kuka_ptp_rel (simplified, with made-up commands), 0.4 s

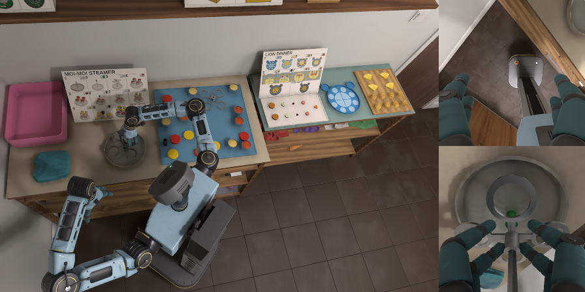R joints 90 51 -97 95 97 -69 -120, 522 -183 91, 8 26 -96, -95 31 0, 42, tips 19 -29 131, 19 29 131, -19 17 129, -19 -17 129. L joints 144 53 -104 119 -48 101 -24, 328 179 348, 0 0 -100, 0 -100 0, 112, tips 19 66 131, 19 -66 131, -19 -66 131, -19 66 131. Torso joints 656. Base. Camera -116 271 1607, 13 -43 -89, -83 -54 14

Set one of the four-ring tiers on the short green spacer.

R: PTP_REL {A1 -2.65, A2 -0.58, A3 -0.60, A4 -1.04, A5 -1.59, A6 2.48, A7 -0.52}
L: PTP_REL {A1 -0.30, A2 0.30, A3 -0.26, A4 0.74, A5 -0.43, A6 -0.57, A7 0.15}
SET_torso({t1 4.7})
